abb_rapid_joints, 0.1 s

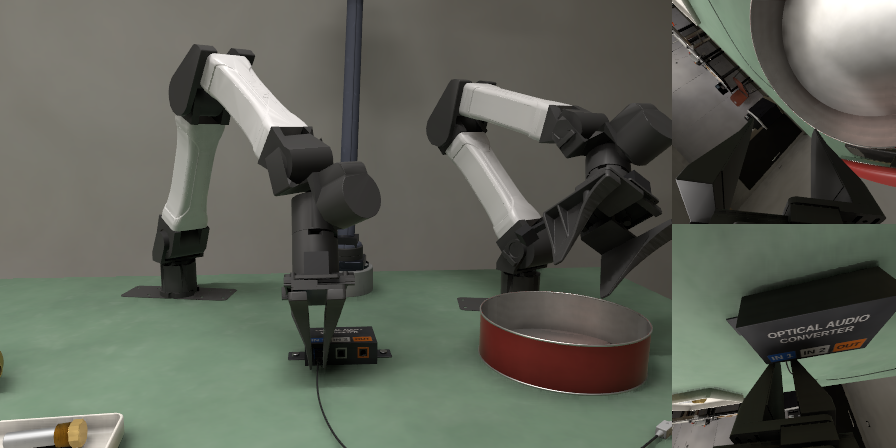R joints 50 23 102 32 107 35, 351 7 816, 47 10 -88, -20 98 1, 13. L joints -39 -44 149 33 48 8, 282 329 917, 81 -20 -55, -19 79 -57, 75. Camera 969 119 1094, -98 -14 -17, -14 99 -1
T_ROB_R: MoveAbsJ [50.1,23.5,101.8,31.7,107.1,35.3], vmax, fine, tool0;
T_ROB_R: g_MoveTo 13.4;
T_ROB_L: MoveAbsJ [-39.2,-44.1,148.5,32.8,48.2,7.6], vmax, fine, tool0;
T_ROB_L: g_MoveTo 75.0;

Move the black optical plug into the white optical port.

T_ROB_R: MoveAbsJ [50.1,23.5,101.8,31.3,106.7,35.3], vmax, fine, tool0;
T_ROB_R: g_MoveTo 0.0;
